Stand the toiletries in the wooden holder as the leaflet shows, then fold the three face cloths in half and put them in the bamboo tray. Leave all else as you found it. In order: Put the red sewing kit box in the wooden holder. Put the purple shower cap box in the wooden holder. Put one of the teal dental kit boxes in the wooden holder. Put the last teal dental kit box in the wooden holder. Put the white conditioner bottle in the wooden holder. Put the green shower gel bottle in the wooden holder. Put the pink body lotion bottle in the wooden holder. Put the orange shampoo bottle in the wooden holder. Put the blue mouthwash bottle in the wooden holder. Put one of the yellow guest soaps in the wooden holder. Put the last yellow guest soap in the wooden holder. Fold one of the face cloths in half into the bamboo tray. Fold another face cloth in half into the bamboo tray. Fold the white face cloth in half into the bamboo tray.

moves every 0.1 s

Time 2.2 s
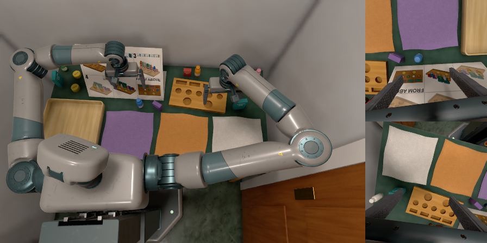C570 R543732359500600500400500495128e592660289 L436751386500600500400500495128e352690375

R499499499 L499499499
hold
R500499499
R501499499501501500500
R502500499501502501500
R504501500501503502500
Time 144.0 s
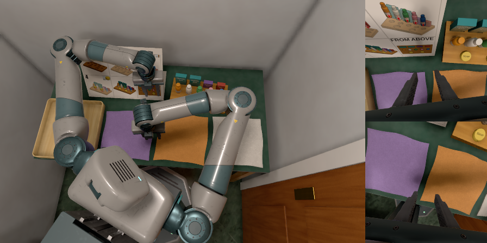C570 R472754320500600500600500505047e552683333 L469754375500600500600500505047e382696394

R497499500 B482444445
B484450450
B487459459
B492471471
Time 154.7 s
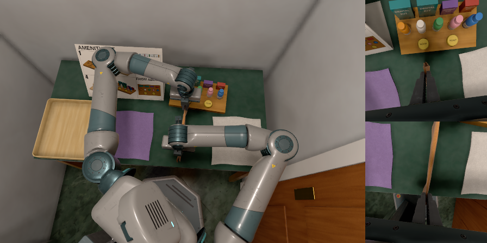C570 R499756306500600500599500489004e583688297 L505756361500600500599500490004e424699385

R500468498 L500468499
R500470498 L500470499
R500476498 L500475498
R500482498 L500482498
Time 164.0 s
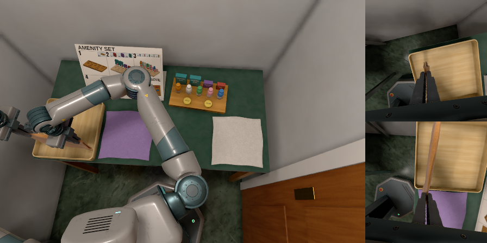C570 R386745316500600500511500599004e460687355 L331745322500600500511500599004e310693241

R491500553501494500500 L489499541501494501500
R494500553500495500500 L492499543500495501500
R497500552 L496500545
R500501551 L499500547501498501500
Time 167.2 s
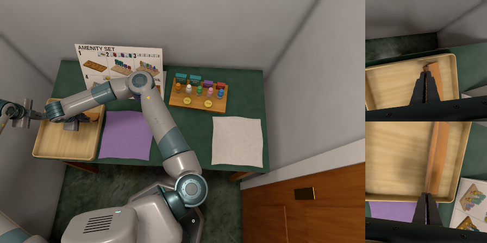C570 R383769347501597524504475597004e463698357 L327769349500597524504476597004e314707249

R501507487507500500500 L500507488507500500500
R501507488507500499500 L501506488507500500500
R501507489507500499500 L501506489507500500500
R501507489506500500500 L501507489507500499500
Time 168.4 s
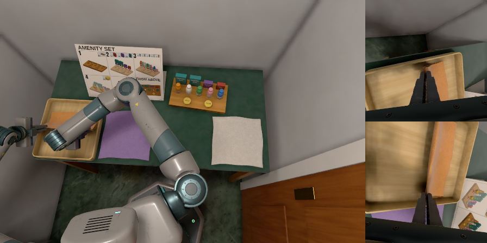C570 R382776337502589545504454589004e452700351 L327776339501589545504455589004e306715226

R501508490506500500500 L501507490506500499500
R501508490506500500500 L500507491506500500500
R501508491506500500500 L501507491506500500500
R501507492507500500500 L501507492507500500500
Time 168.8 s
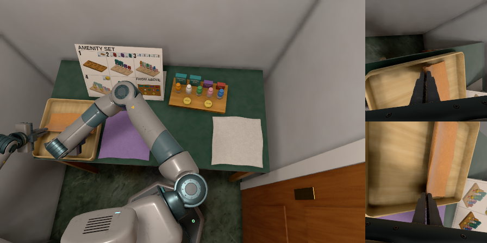C570 R382779334502586551504449586004e448702348 L327779336501586551503449586004e305718220

R501507492507500499500e484500488 L501507492507500500500
R501507492507500499500e483496487 L500507492507500500500
R501507492506500500500e482492487 L501507492507500500500
R501508492506500500500e484493488 L501508492507500500500
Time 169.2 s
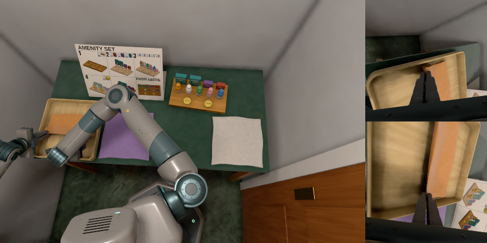C570 R382782331502582557503442582004e443701344 L327782334501582557503443582004e304721213

R501508492506500500500 L501507492506500500500
R501507493506500500500 L501507492506500499500
R501506493505500500500 L501506493505501500500
R502505495504500500500 L501505494505501500500
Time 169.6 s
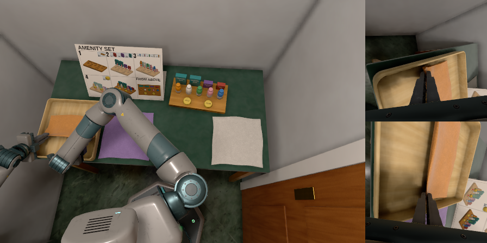C570 R382785329502578562503438578004e439701341 L327785331502578562503438578004e304723208

R501503497503500500500 L501502497503500500500
R501501498
hold
hold
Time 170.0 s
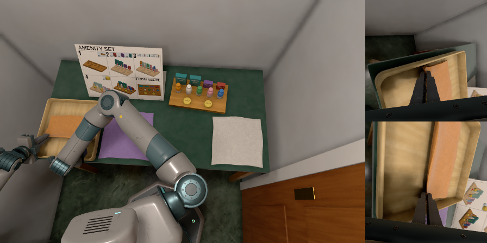C570 R382786328502577564503436577004e437702339 L327785331502577564503436577004e304724206

L501499499
hold
hold
hold
L500499499
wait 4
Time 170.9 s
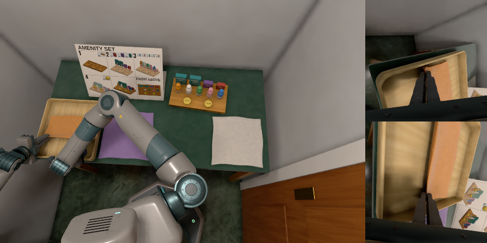C570 R382786328502577564503436577004e437702339 L326786330502577564503436577004e304724205

R501499499500500500516 L501499500500500500516
hold
hold
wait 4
R501496495 L501496494
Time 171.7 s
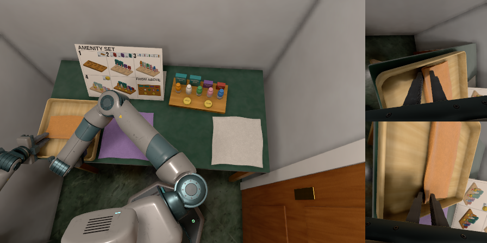C570 R382786328502577564503436577020e437702339 L326786330502577564503436577020e304724206

R501493490499500500500 L501492489499501500500e498492493
R500488483498500500500 L501488483498501500500e497488488
R500485479497500500500e493485493 L502484479497501500500e499490493
R500482480495500500500e494476494 L501481479495500500500e497486491
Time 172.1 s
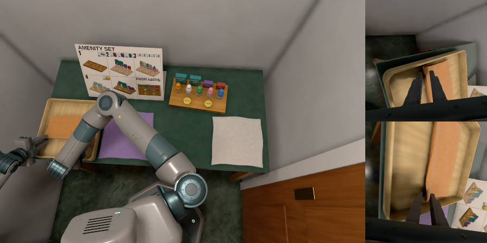C570 R381783324502578563503437578020e436700338 L326783326503578563503437578020e303721202

R500479483493500500500e499474498 L501478483493500500500e497484497
R500475488490501501500 L501475488490500501500e497482508
R501472493487501501500 L502472493488500501500e498480519
R504470496486500501500 L505471497486500501500
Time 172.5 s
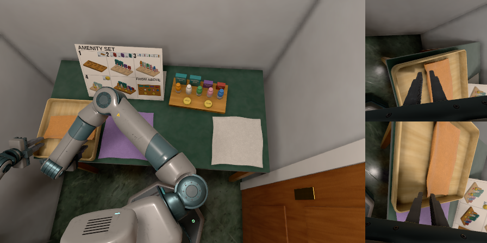C570 R381776320502583555504445583020e437692339 L326776322502583555504445583020e302716203

R507471498485500501500 L508471498486500501500
R514475500487500501500 L514475500486500501500
R520481502488500500505 L521480501487500501505
R531488505490500500500 L531487504489500501500
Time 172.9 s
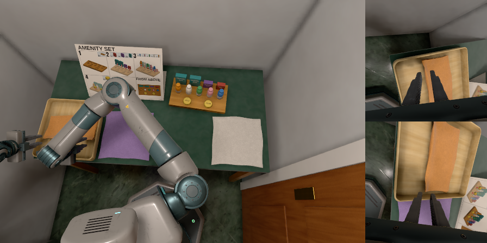C570 R384768319502591542504458591025e446688346 L330768322502591542504458591025e302710212

R540493507490500500505 L540492506490500501505
R549497509490500500500 L549497508491500501500
R555499510490500500506 L555499510491500500506e513496551
R559501511491500500500 L559500511491500500500e517496556
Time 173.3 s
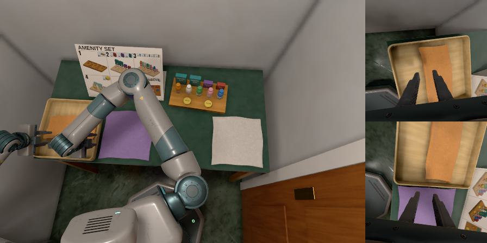C570 R398766322501595532504468595036e461688355 L343767324501595532504468594036e305709226

R561501511491500500505 L561500511490500500505e521494560
R562501511490500500500 L562501510490500501500
R562501512490500500505 L562501510490499501505
R562501512490500500500 L562500511490499501500
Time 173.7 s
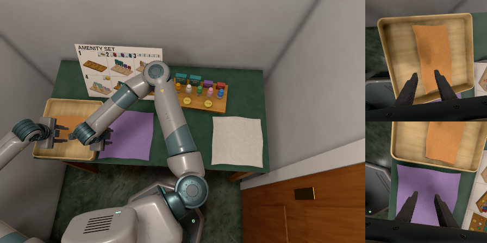C570 R417767326501598522503478597046e482690364 L362767328501598522504478597046e312707245

R562501511490500500500e577507514 L562500511490500500500
R562501512490500500500e579506509 L562500511490500500500
R561501511490500500500e582504505 L561501511491500500500
R559501510491500500500e579506500 L559502510491500501500
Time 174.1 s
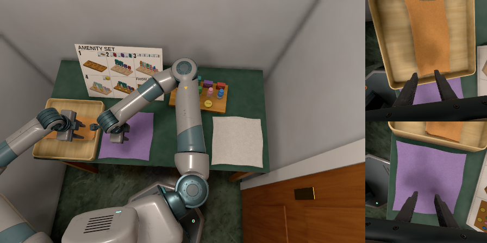C570 R436767331500599511503489599046e507692368 L382767332501599511503489599046e323706263

R555503510492500500500 L555503509492500501500
R547507508493500500500 L547507507493500501500
R538513506494500500500 L537513506495500500500
R527521504 L526521504496499500500
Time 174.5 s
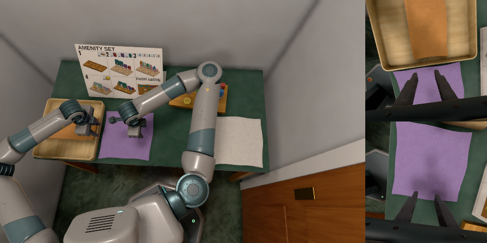C570 R452770334499600503503497600046e529695367 L398770335499600503503497600046e335707277

R518527502497500499500 L517527502
R510530501 L509530501
R504530500 L505531499
R501530499 L502530499
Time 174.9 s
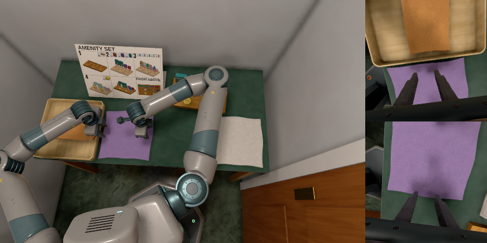C570 R457779335500600500503500600046e535702366 L402779336499600500503500600046e339712280

R500529499e498517500 L500529499
R500524499e499513500 L500525499
R500519499e499509500 L500519499
R500511499 L500511499
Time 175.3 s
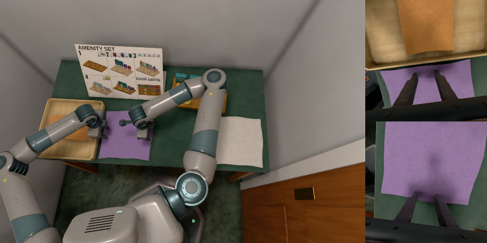C570 R457787335500600500503500600046e535706366 L402787336500600500503500600046e339718279

L499505499500501500500
hold
hold
hold
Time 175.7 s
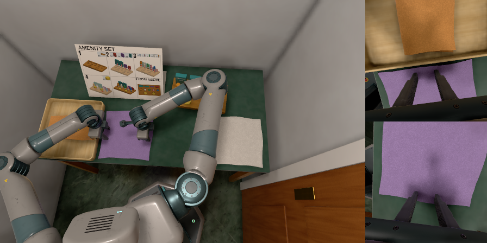C570 R457789335500600500503500600046e535707365 L402789336500600500503500600046e339718279

hold
hold
R499499498
R498499498 L499499498
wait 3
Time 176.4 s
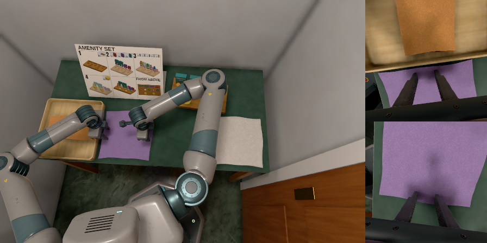C570 R457789335500600500503500600046e534707366 L402789336500600500503500600046e339718279

L500499499
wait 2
R500500499 L500500499
R500502499 L500502499
R500503499 L500503499
R500503499 L500504499
R499503499 L499504499
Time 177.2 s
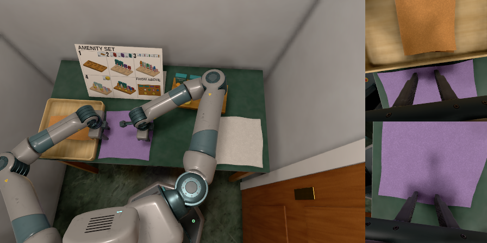C570 R457790335500600500503500600046e534708366 L402790336500600500503500600046e339719279

R499503499 L499504499
R500503499 L499504499
R500503499 L499503499
hold
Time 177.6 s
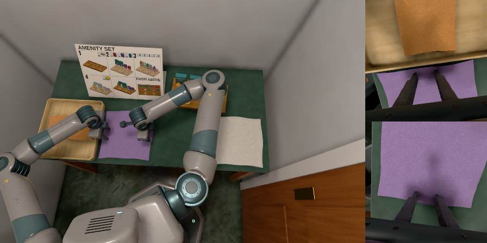C570 R457790335500600500503500600046e534708366 L402790336500600500503500600046e339719279

hold
hold
L500502499
hold
R500502499500500500494 L499502499500499500494
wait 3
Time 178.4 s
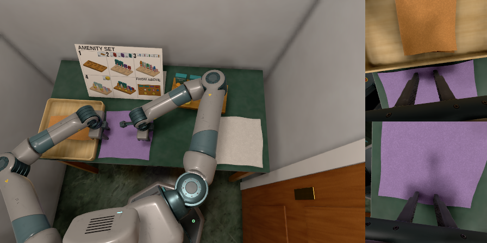C570 R457790335500600500503500600041e534708366 L402790336500600500503500600041e339719279

R500502499500500500495 L499502499500500500495
hold
R500502499500500500495 L500502499500500500495
hold
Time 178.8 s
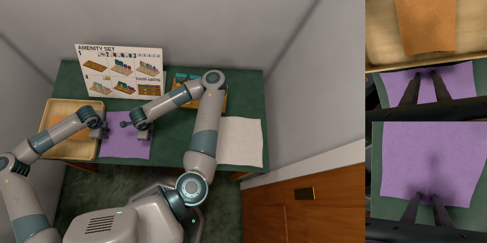C570 R457790335500600500503500600033e534708365 L402790336500600500503500600032e339719279

R500502499500500500494 L500503499500500500495
hold
R500502498500500500495 L499502499500500500494
hold
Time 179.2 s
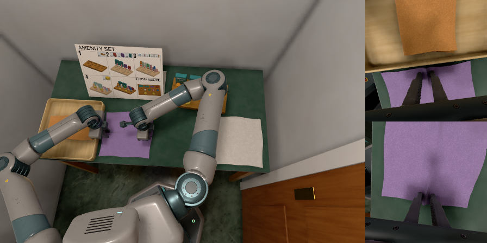C570 R457790335500600500503500600023e534708365 L402790336500600500503500600022e340719279

R500502499500500500494 L499502499500500500495
hold
R500502499500500500494 L499503498500500500493
hold
